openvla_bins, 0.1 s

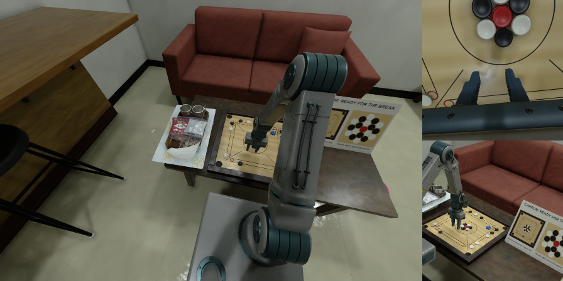R 236 53 858, 0 58 81, 97 21 -15, 38. Base. Camera 1266, 0 -58 -82

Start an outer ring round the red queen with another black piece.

116 138 122 128 132 134 88 128 128 128
